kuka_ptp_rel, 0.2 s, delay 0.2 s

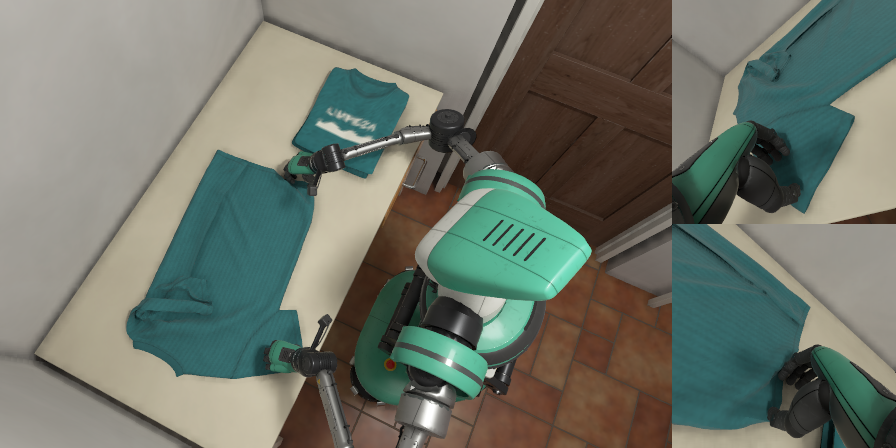R joints 65 45 -63 100 42 -70 49, 587 -164 830, -3 1 -100, 100 5 -3, 40, tips 15 19 124, 21 74 125, 4 75 125, -12 74 122, -27 77 109. L joints 71 97 -84 142 40 -58 71, 381 308 834, -5 0 -100, -99 -16 5, 40, tips 15 -19 125, 21 -74 125, 4 -75 125, -12 -75 122, -28 -77 109. Torso joints 212. Base. Camera 226 385 2187, 14 -33 -93, -90 -44 2

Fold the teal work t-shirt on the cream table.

R: PTP_REL {A1 -0.09, A2 -0.16, A3 -0.08, A4 -0.28, A5 -0.14, A6 0.19, A7 -0.02}
R: GRIP(39.6)
L: PTP_REL {A1 -0.31, A2 0.13, A3 -0.37, A4 0.09, A5 -1.06, A6 0.33, A7 0.59}
L: GRIP(40.4)
